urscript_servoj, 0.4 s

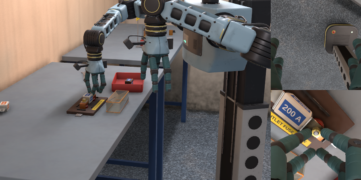R joints 98 55 -114 109 88 -72 127, 445 -232 903, 0 0 -100, 29 -96 0, 12, tips 18 -13 131, 19 15 131, -19 8 129, -19 -8 129. L joints 104 86 -81 121 -77 109 -53, 362 359 1106, 0 0 -100, 0 -100 0, 112, tips 19 66 131, 19 -66 131, -19 -66 131, -19 66 131. Torso joints 718. Base. Camera 713 1545 1466, -23 -93 -30, -97 24 0
servoj([1.7029, 0.9633, -1.9863, 1.9034, 1.5392, -1.2580, 2.2087]) # right
rq_move(227) # right
set_thumb([0.018, -0.013, 0.131]) # right
set_index([0.019, 0.015, 0.131]) # right
set_middle([-0.019, 0.008, 0.129]) # right
set_ring([-0.019, -0.008, 0.129]) # right
servoj([1.8139, 1.5008, -1.4150, 2.1040, -1.3461, 1.9030, -0.9286]) # left
rq_move(0) # left
set_thumb([0.019, 0.066, 0.131]) # left
set_index([0.019, -0.066, 0.131]) # left
set_middle([-0.019, -0.066, 0.131]) # left
set_ring([-0.019, 0.066, 0.131]) # left
set_torso([0.718])
set_base([0.000, 0.000, 0.0000])

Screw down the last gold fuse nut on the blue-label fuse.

servoj([1.7009, 0.9619, -1.9906, 1.8402, 1.5558, -1.2505, 1.0520]) # right
rq_move(223) # right
set_thumb([0.018, -0.015, 0.131]) # right
set_middle([-0.019, 0.009, 0.129]) # right
set_ring([-0.019, -0.009, 0.129]) # right
servoj([1.8109, 1.5040, -1.4177, 2.1076, -1.3491, 1.8979, -0.9295]) # left
set_torso([0.720])
set_base([0.000, 0.000, -0.0001])
